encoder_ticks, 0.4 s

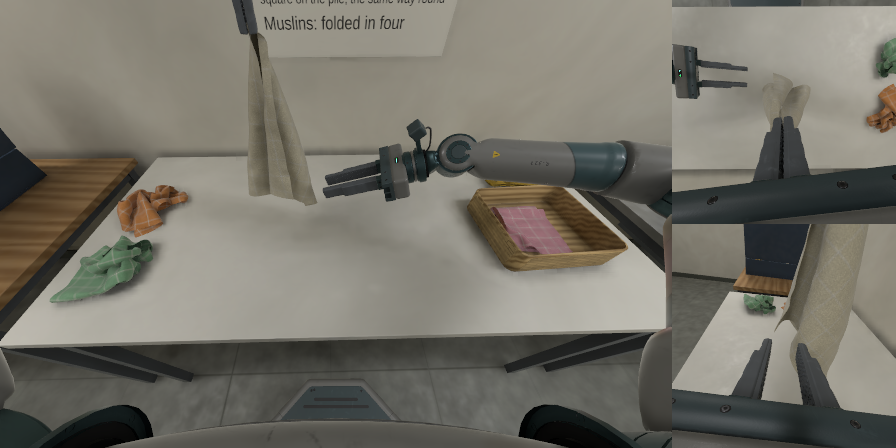R joints 91 48 -97 119 -50 19 -47, 543 12 238, 8 94 -34, 100 -8 0, 34. L joints 134 21 -100 71 127 -109 -118, 589 132 513, 0 0 -100, -16 99 0, 2. Torso joints 653. Base. Head 0 49. Camera 134 -1 576, 66 0 -75, 0 -100 0
3078,2594,939,3405,1483,2264,1517,34,3569,2289,908,2858,3490,812,703,2,653,0,0,2048,2048,2602

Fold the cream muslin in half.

3074,2578,929,3412,1472,2230,1524,34,3575,2287,895,2855,3498,817,562,0,653,0,0,2048,2048,2601
